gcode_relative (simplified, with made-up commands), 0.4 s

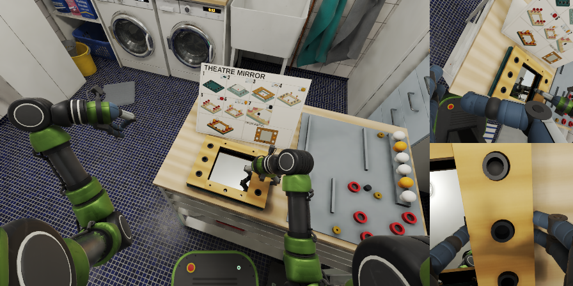R 429 -176 44, 14 -9 -99, -33 -94 4, 66, tips 0 -42 145, 12 41 146, -12 41 147. L 496 239 285, 36 -46 -81, 5 -86 52, 30, tips 0 -27 116, 12 -74 147, -12 -73 147. Base. Head 0 57. Camera 103 1 793, 54 0 -84, 0 -100 0

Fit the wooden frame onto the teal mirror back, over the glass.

T1 G91 G1 X-0.4 Y0.0 Z-6.0 A-1.0 B1.0 C0.0 S50.7
